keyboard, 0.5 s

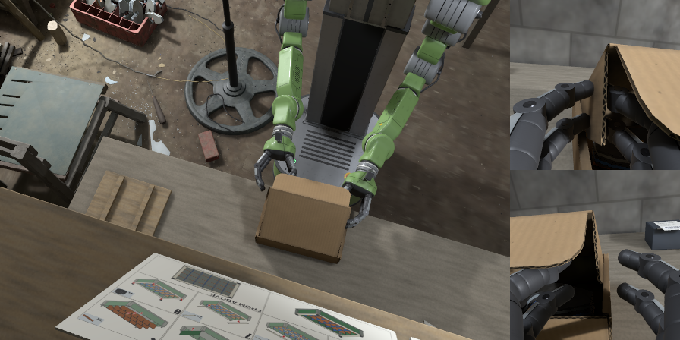R 30 1289 482, -19 3 -98, -98 6 19, 43, tips 19 -29 147, 18 30 147, -18 30 147, -18 -29 146. L 227 1292 379, -45 2 -90, -89 -8 44, 0, tips 18 6 146, 18 -8 146, -18 -10 147, -18 3 146. Base. Camera 1400, -1 92 38, 100 2 0

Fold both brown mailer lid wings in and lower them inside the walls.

R> a37 r10 w33 i22 e6 j4
